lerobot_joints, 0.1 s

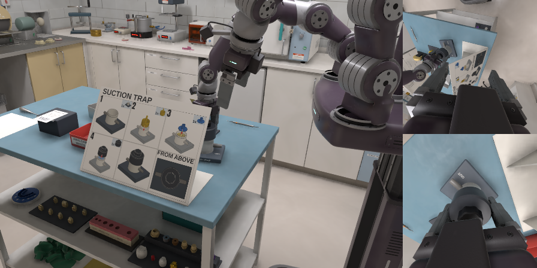R joints -17 55 14 79 0 32 -132, 509 -50 101, 1 0 -100, 51 86 0, 82. L joints 29 8 -3 126 28 51 120, 368 265 369, 20 -31 -93, 25 93 -26, 94. Torso joints 853. Base. Camera 253 1008 613, 22 -87 -43, -97 -26 3
{"right_j1.pos": -17.3, "right_j2.pos": 54.5, "right_j3.pos": 14.0, "right_j4.pos": 78.6, "right_j5.pos": -0.4, "right_j6.pos": 32.2, "right_j7.pos": -131.5, "right_grip.pos": 88, "left_j1.pos": 28.9, "left_j2.pos": 8.3, "left_j3.pos": -3.4, "left_j4.pos": 125.9, "left_j5.pos": 28.0, "left_j6.pos": 51.3, "left_j7.pos": 120.1, "left_grip.pos": 100, "t1.pos": 853.3, "forward.pos": 0.0, "left.pos": 0.0, "turn_left.pos": 0.0}

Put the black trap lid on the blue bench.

{"right_j1.pos": -17.1, "right_j2.pos": 50.3, "right_j3.pos": 13.6, "right_j4.pos": 81.1, "right_j5.pos": -0.4, "right_j6.pos": 34.5, "right_j7.pos": -130.7, "right_grip.pos": 77, "left_j1.pos": 29.0, "left_j2.pos": 8.2, "left_j3.pos": -3.4, "left_j4.pos": 126.0, "left_j5.pos": 28.0, "left_j6.pos": 51.3, "left_j7.pos": 120.0, "left_grip.pos": 100, "t1.pos": 853.3, "forward.pos": -0.1, "left.pos": 0.0, "turn_left.pos": 0.0}
